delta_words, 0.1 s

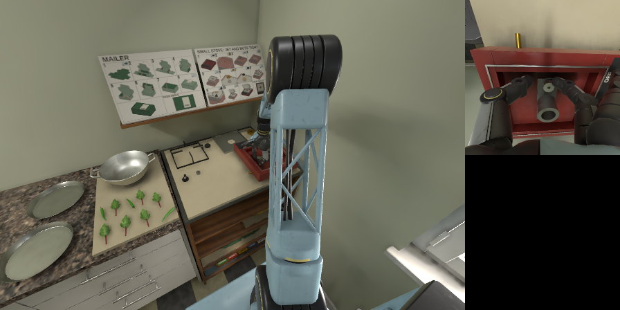R 144 631 752, -4 100 7, -42 -8 90, 35, tips 0 -30 176, 30 124 157, 0 29 178, -30 125 156. Camera 724, 0 63 78, 100 0 0

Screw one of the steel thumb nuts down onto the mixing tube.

R right 14 down 1 away 7 tipaway 0 close 11t500500500i500499501m500499500r500499500
